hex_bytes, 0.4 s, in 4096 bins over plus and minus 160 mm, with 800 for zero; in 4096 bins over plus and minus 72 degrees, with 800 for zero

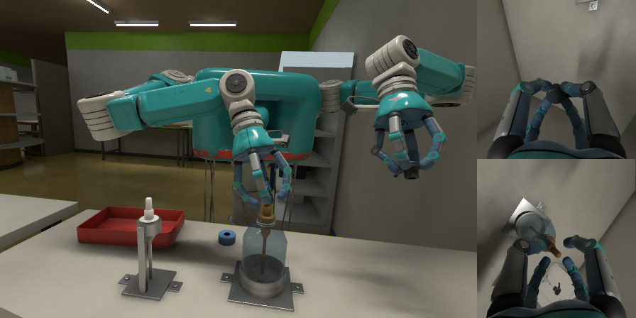R 58 138 381, 28 86 -43, -26 -36 -90, 32, tips 0 -22 123, 23 0 123, 0 23 123, -23 0 123. L 282 66 364, -5 86 -50, -62 37 69, 23, tips 0 17 123, 18 0 122, 0 -19 122, -18 0 122. Base. Camera 309, 1 19 98, 100 -5 0

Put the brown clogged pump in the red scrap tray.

8047FE808800800800E0A8008568017C08008018007C080184B800802800800800800800800EF78008008007F3800800800800800800800800800800800
